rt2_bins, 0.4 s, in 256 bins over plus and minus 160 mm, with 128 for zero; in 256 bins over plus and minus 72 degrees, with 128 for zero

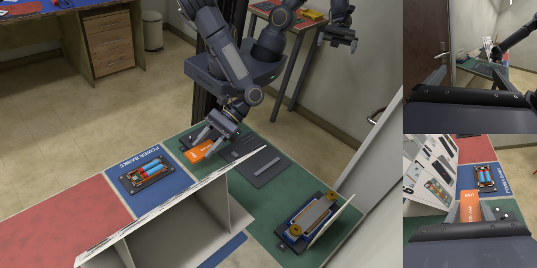R 371 -552 68, -1 -81 -59, -100 2 0, 46. L 392 79 246, 44 -90 -7, -90 -44 0, 110. Camera 782 -969 690, -51 51 -69, 65 76 7

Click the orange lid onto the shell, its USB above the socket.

0 89 45 122 128 128 128 172 128 128 128 128 128 128 0
